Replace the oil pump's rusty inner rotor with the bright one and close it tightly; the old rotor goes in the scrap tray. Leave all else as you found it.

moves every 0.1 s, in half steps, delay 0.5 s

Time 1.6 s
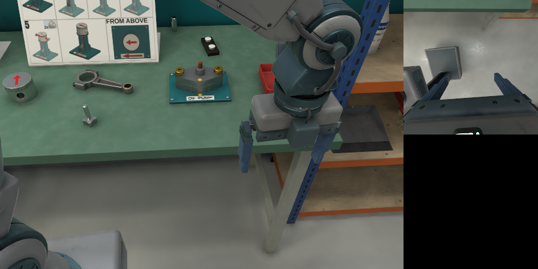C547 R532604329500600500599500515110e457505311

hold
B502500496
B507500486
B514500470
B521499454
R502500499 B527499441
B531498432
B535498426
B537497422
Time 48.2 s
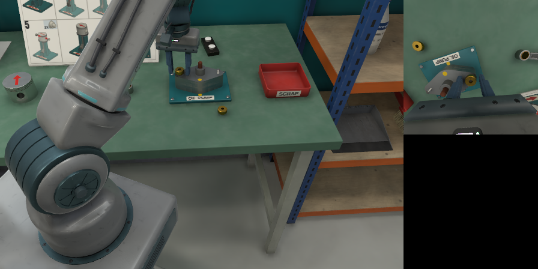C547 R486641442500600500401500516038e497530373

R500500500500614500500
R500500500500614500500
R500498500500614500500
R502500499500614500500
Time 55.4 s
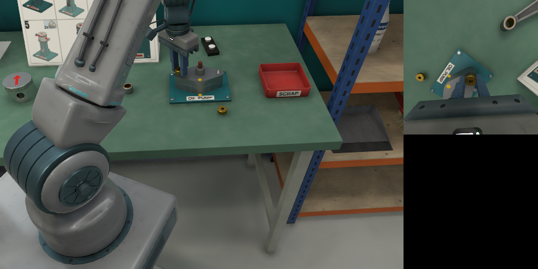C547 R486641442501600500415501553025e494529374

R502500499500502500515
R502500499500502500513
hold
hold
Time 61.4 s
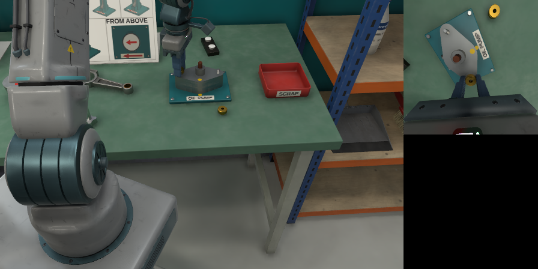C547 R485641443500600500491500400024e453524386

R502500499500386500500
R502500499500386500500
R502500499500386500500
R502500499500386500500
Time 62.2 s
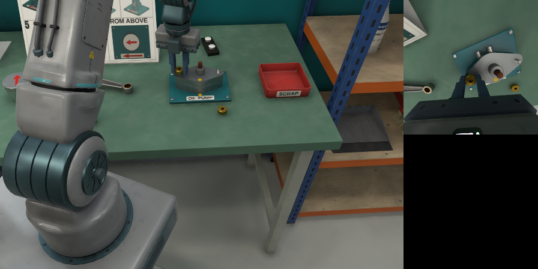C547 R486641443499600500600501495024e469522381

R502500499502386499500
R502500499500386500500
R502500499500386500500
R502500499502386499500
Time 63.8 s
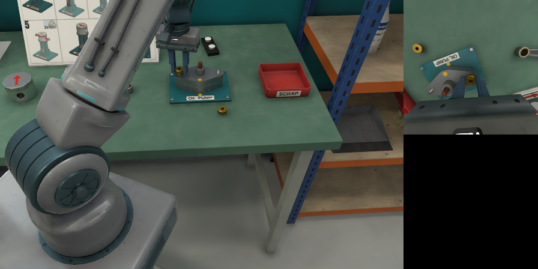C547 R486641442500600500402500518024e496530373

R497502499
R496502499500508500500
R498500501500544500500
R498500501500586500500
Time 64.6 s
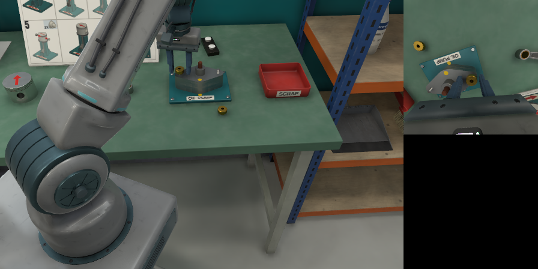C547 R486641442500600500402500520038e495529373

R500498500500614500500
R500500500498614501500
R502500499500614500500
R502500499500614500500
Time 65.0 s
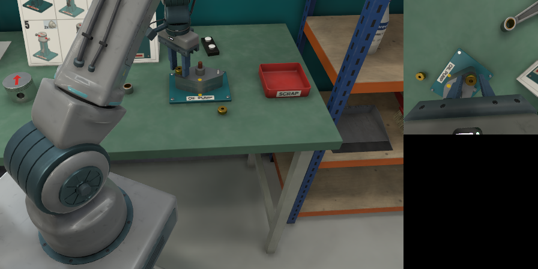C547 R486641442500600500443500582038e487526376

R502498499500614500500
R500500500498612501500
R498500501500612500500
R500500500500614500500
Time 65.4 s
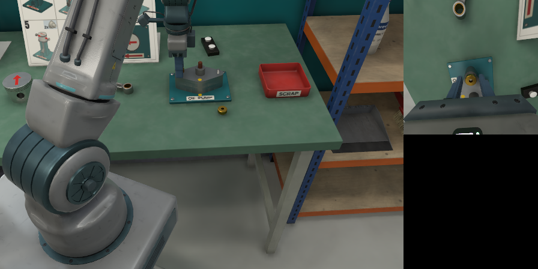C547 R486641442500600500520500598038e479524378

R500500500500614500500
R500500500498614501500
R500500500500614500500
R500500500500614500500
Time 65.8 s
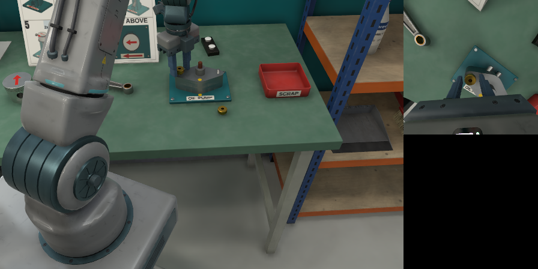C547 R486641442500600500578500562038e474523379

R499500498500612500500
R500500500500612500500
R500500500500614500500
R500500500500614500500
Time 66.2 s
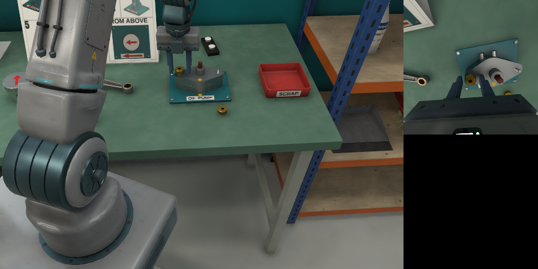C547 R486641443500600500597500476038e465522382

R497500499500614500500
R499500498500612500500
R500500500500612500500
R500500500500614500500
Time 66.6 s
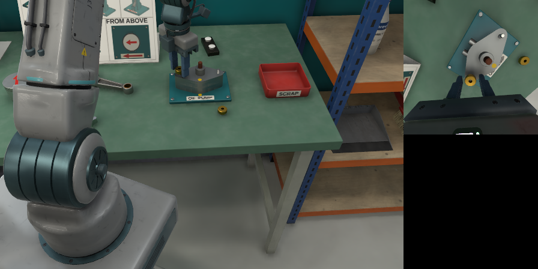C547 R486641443500600500550500414038e457523384

R500500500500614500500
R500500500500614500500
R500500500500614500500
R500500500500614500500
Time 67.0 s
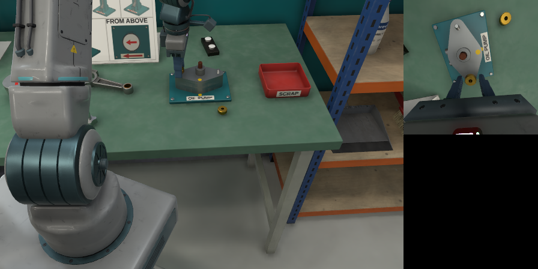C547 R485641442500600500473500404038e449525387

R502500499499614498500
R502500499499606498500
R500500500502568499500
hold
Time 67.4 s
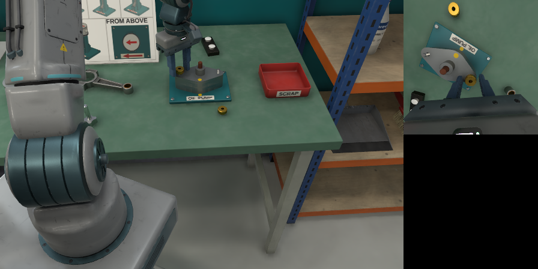C547 R485641443500600500411500454038e441528389

R500500500500504500500
R500500500500500500462
hold
hold
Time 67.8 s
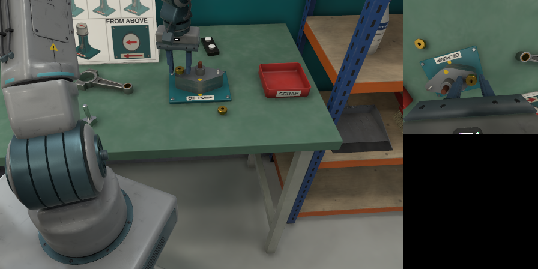C547 R485641443500600500404500528038e435531392

hold
R500498500500492500500
R500500500500454500500
R500500500498414501500
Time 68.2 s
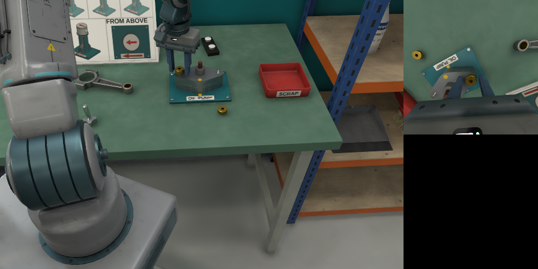C547 R485641443500600500405500532025e434531392

R502500499498392501500
R502500499500388500500
R502500499500386500500
R502500499500386500500
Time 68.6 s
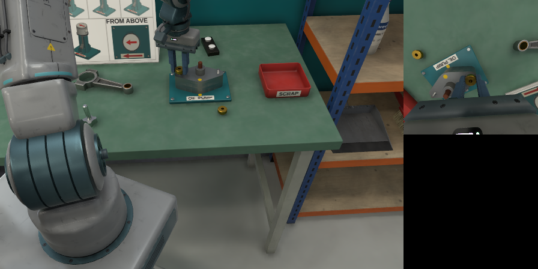C547 R485641443500600500405500531024e435531391

R502500499500386500500
R502500499500386500500
R502500499500386500500
R502500499500386500500
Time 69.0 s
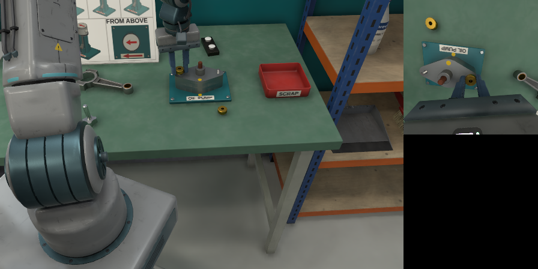C547 R485641443500600500411500455024e444527389

R502500499500386500500
R502500499500386500500e529494492
R502500499500386500500
R502500499499386498500
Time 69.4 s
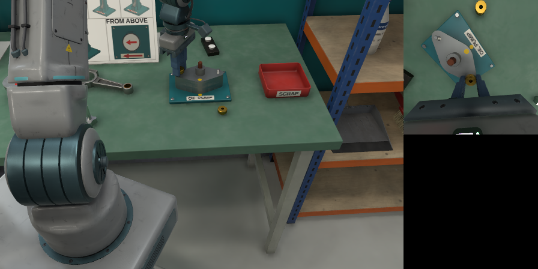C547 R485641443500600500462500408024e450524386

R502500499500388500500
R502500499500388500500
R502500499500386500500
R502500499500386500500
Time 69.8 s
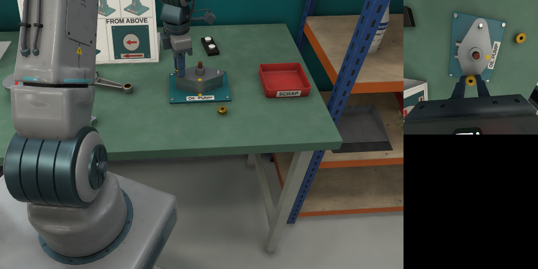C547 R486641443500600500541501409024e457523384

R502500499500386500500
R502500499500386500500
R502500499500386500500
R502500499500386500500
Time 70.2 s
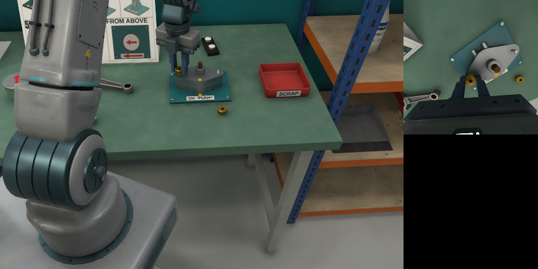C547 R486641443500600500597500475024e466522382

R502500499502386499500
R502498499502386499500
R502498499500388500500
R502498499500388500500
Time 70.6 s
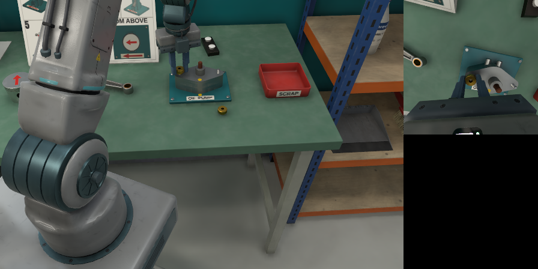C547 R486641442500600500585500553024e474523379

R502498499502386499500
R502498499502386499500
R502498499502386499500
R502498499502386499500
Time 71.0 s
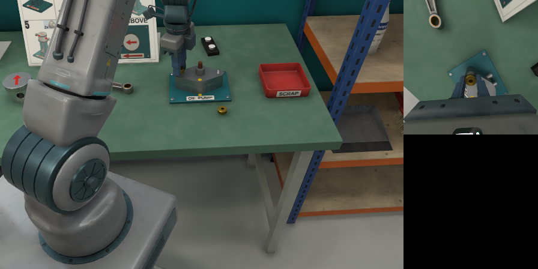C547 R486641442500600500520500598024e481524377

R502498499500386500500
R502498499500394500500
R502492499500432500500
R502484499500472500500
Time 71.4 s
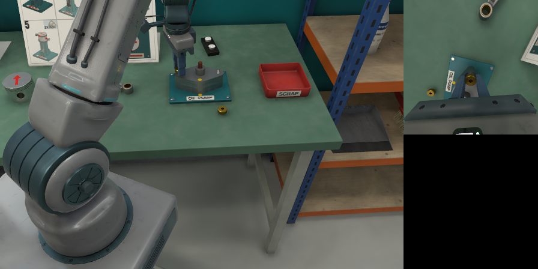C547 R486641442500600500444500583024e489526375

R501486497
hold
R498500501
hold
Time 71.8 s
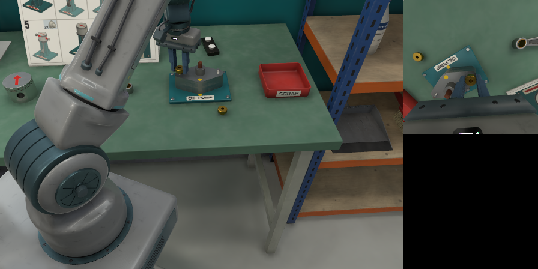C547 R486640442500600500402500521024e496529373

R497496499501504502500
R502484493501524502500
R509472484500548500500
R521474465499574498500
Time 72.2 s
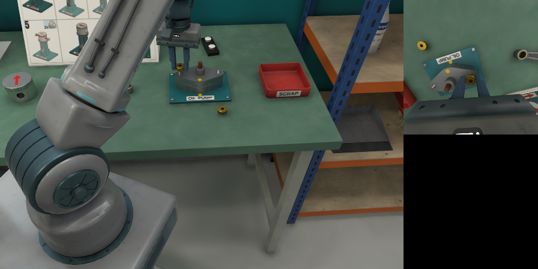C547 R486638442501600500401501515024e496529372

R533486444500594500500
R543494429500606500500
R545498424498608501500
R542502427498608501500
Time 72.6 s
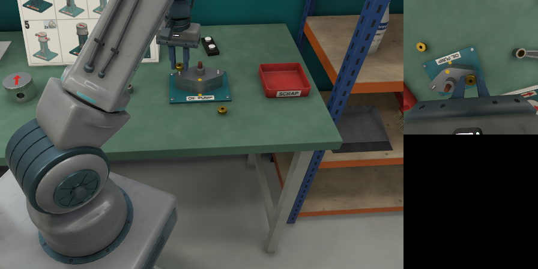C547 R487636442500600500404500526024e495526370

R539510433498608501500
R532524446498608501500
R522540462498608501500
R510560480499606498500
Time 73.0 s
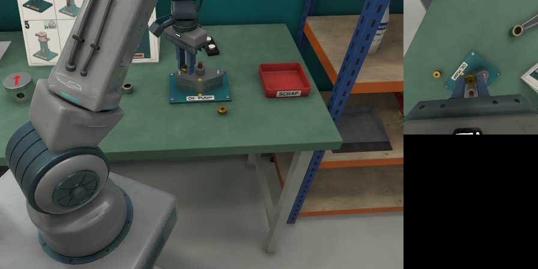C547 R493633430500600500441500580024e489518362

R505572492499602498500
R501568497500586500500
R502556499500566500500
R499540498500538500500
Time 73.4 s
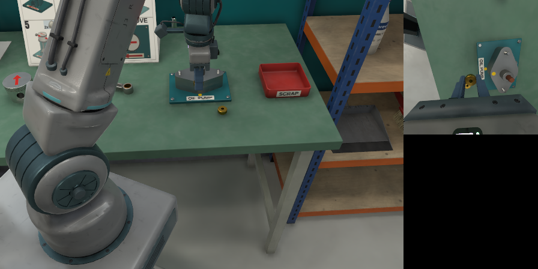C547 R500637417499600500513500599024e485515360

R499528498
R500514500
hold
hold
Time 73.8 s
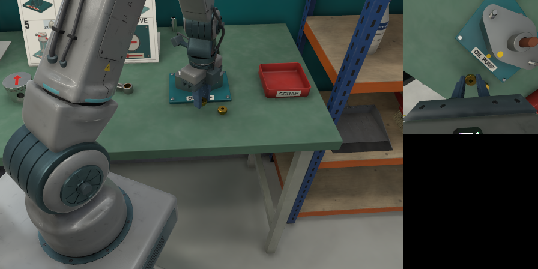C547 R502650416500600500572500570024e485520370

R500500500
R500500500500500500515
R500500500500500500514
hold
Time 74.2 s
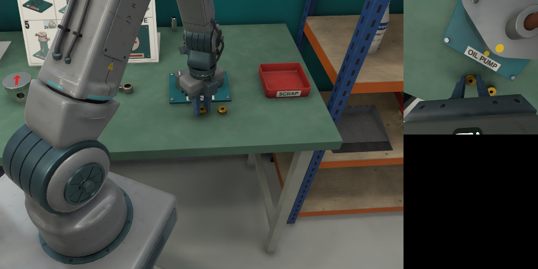C547 R502655415500600500579500561024e485522373

hold
R500496500
R500480500500502500500
R500458500500506500500
